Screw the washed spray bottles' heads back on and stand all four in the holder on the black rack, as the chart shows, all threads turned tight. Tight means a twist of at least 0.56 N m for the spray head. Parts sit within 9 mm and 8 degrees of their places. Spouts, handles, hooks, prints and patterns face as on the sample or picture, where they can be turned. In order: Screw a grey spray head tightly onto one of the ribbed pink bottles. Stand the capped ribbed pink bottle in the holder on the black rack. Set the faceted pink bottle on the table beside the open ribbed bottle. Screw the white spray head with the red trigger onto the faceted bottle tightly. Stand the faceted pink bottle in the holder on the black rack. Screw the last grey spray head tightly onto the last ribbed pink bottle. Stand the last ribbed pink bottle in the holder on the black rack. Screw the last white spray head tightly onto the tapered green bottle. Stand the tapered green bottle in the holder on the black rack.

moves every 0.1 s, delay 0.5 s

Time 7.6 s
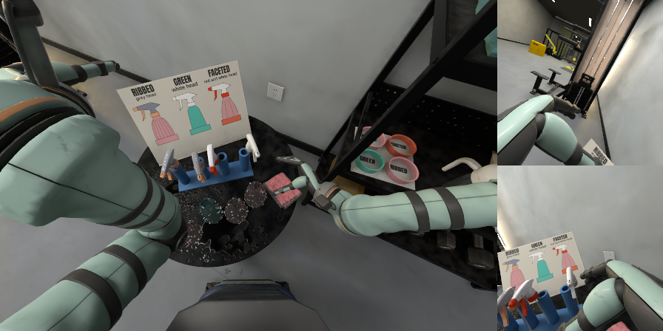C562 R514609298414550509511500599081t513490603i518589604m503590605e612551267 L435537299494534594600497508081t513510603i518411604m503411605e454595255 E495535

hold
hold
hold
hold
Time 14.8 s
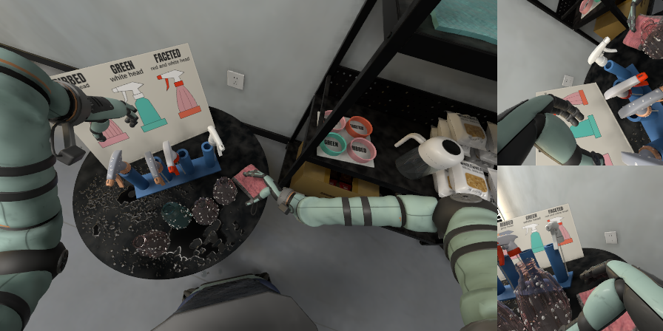C564 R512636293414550494494500600081t513490603i517589604m503589605e611575259 L433589308463593509432480429053t513494605i518428605m504428605e413593240 E488534

L488503488498533496500
L489499488501531494500e484490493
L491496489502527493500e485490494
L492495491502522494500
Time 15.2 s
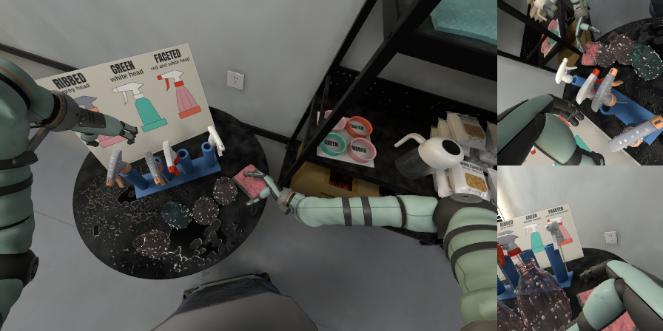C564 R512636293414550494494500600081t513490603i517589604m503589605e611575259 L428595304468593518407473474053t513494605i518428605m504428605e404589237 E488534

L495496494501513496500
hold
L500498499500501500500
hold
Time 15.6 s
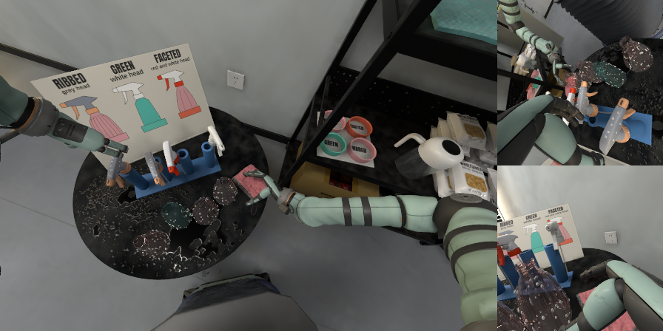C564 R513637293414550495494500600081t513490603i517589604m503589605e611575260 L424596300487595529404481520053t513494605i518428605m504428605e396585233 E488534

hold
hold
hold
L501497499
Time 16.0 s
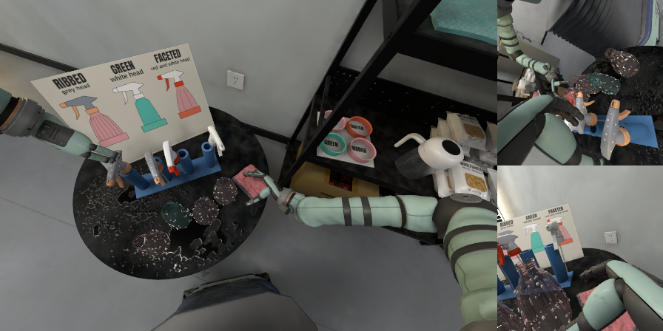C564 R513637293414550494494500600081t513490603i517589604m503589605e611575259 L423595298494595531406484531053t513494605i518428605m504428605e394584233 E488534

hold
L500498499
hold
hold
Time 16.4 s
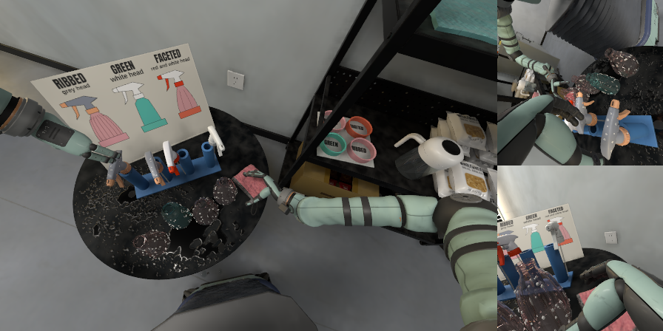C564 R513637293414550494494500600081t513490603i517589604m503589605e611575259 L423595299494595531406484531053t513494605i518428605m504428605e394584233 E488534

R491500499500502500500 L500506502492501499500e496489508
R482502498500503500500 L500515504483502498500e496481516
R476504498500504500500 L499523505482502498500
R473504499501505500500 L500527504486502499500
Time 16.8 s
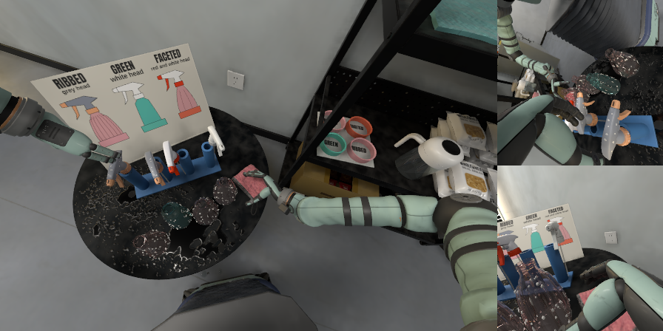C564 R513637293414550494494500600081t513490603i517589604m503589605e611575259 L423595298494595531406484531053t513494605i518428605m504428605e394584233 E488534

R475503498501504500500 L500527502492503499500
R479502498500502500500t500508501i500497501m500496500 L500525500497504500500e508505505
R482500499t500510501i500495501m500494500 L500521500500506501500
R486500500t500509501m500494500 L500517500501507501500t500498500i500503500m500503500
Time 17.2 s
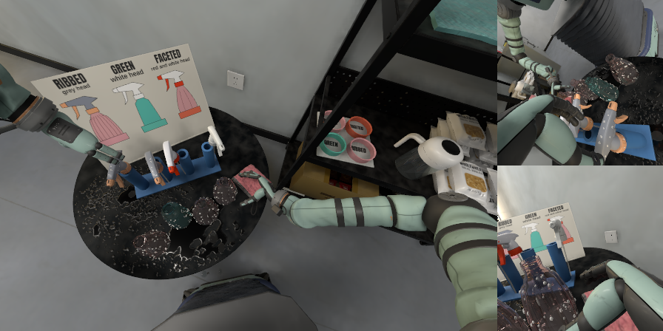C564 R507638293413550497497500600081t513490603i517589604m503589605e608577261 L423600300496599515407491535053t513494605i518428605m504428605e393579236 E488534

R492499500t500507500i500495500m500494500 L500515500501509500500t500496500i500506500m500505500
Rt500502501i500495500m500499501 L500513500500509500500m500505500
Rt500503500i500499500 L500507500500506501500t500496500i500505500m500505500
R500499499t500513501i500495502m500495501 Lt500496500i500505500m500505500
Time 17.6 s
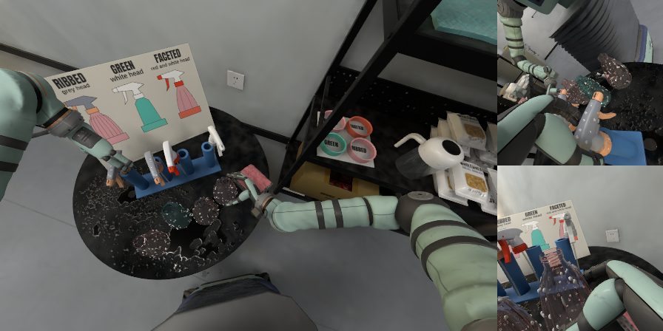C564 R496640293413550501502500600077t513496604i517586605m503586605e598585264 L423614300497600504410496542053t513494605i518428605m504428605e397580240 E488534

Rt500525499i500488502m500491500 Lt500496500i500505500m500505500
Rt501531497i500481501m500488499 Lt500496500i500505500m500505500
Rm500488500 Lt500496500i500505500m500505500
Ri499482501m500488500 Lt500495500i500505500m500505500
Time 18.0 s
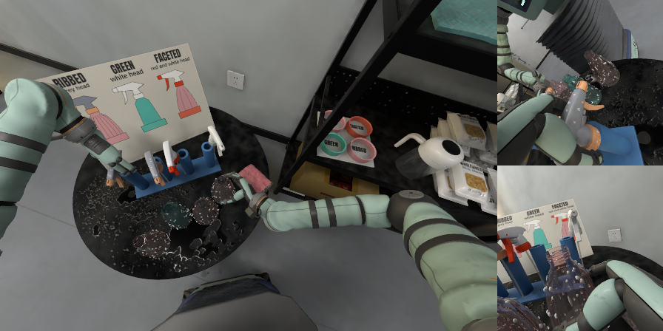C564 R494640293413550501502500600072t513498604i517582605m503584605e596585264 L423620301498600505415496553044t513490605i518434605m504433605e400581242 E488534

Rt500528497 L501498499t500495500i500505500m500505500
Lt500500499i500499500m500505500
R501497499500501500500 L500496499t500493499i500504499m500502499
R505493496500504500500 L500488499499500499500t501481496i500510497m500504498
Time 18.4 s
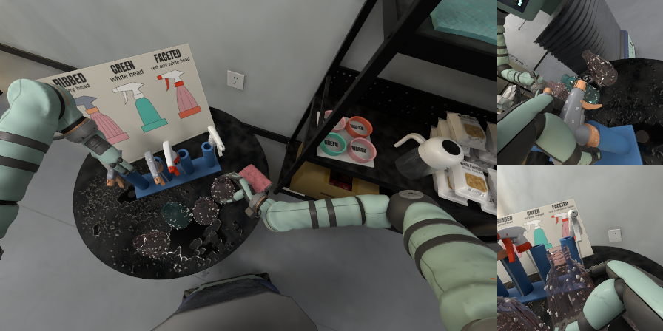C564 R494640293413550501502500600066t514503605i518580606m504583605e596585264 L423620301497600505415495553033t513485605i518440605m504440605e400581242 E488534

R510489492500508500500 L501478499t502474493i499515496m500506497
R515490486500515500500 L501467498498500499500m500508497e487476507
R518494480501522500500 L501459497497499498500t501476493i499516495m500510497
R514497477501527500500 L501456498497497498500t502474492i500518494m501511496
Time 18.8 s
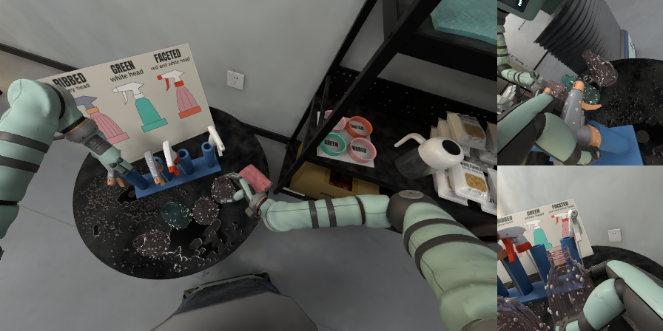C564 R494640293413550502502500600065t513504605i518580606m503582605e596585264 L423620301497600505415495553030t513485605i518442605m504443606e400581242 E488534

R509499476500530500500 L501455498498494499500t502473491
R506500476500529500500 L500455498499491499500
R505501478500525500500 L502457498500490499500
R504502483500518500500 L509466492500490500500
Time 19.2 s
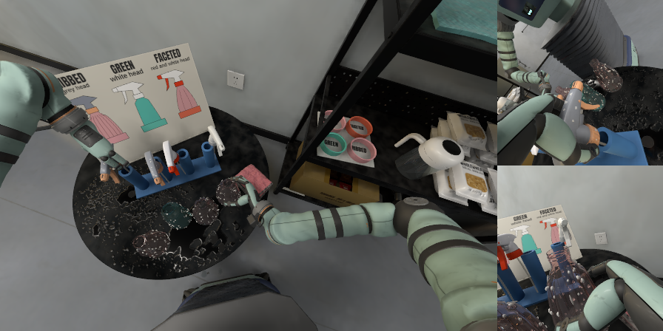C564 R500637288416550521524500597065t512504605i518580606m503582605e599589257 L423607300499600502415498553027t513482604i517442605m503442605e394572243 E488534

R503504487500512500500t503527497 L518476486499491500500
R503505488501508500500 L530487478499492499500e497508492
R503505489501506500500 L539496472500493499500e499517490
R502502493 L542500469500493500500e501518491
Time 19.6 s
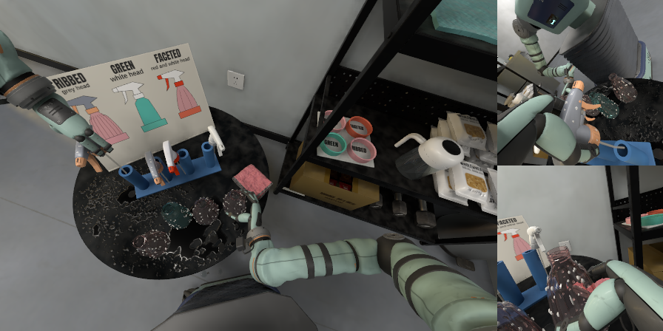C564 R504637279432550553561500579065t512504605i518580606m503582605e591604239 L424588300500600501409500542027t513482605i519443605m504442605e388560244 E488534

L542500468500493500500e503516493
L543500469500493499500e505515497
L544500472499493499500e509515502
L545500478499493499500e515514509
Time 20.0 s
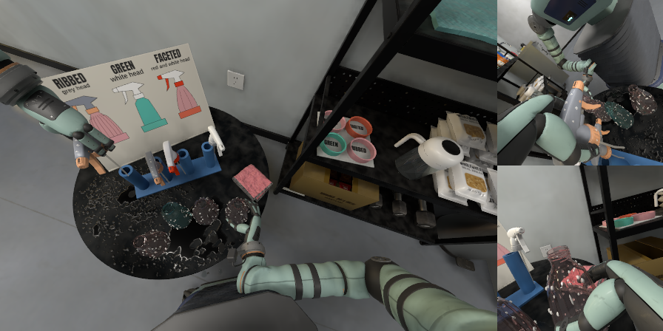C564 R506640274440550562572499570065t513504605i518580606m503582605e587609230 L436582291500600500405500530027t513482605i519443605m504442605e385562239 E488534

L548500485500493499500e520514516
L551501493500493499500e527513523
L552501499500493499500e533511527
L553501502500493499500e537510527
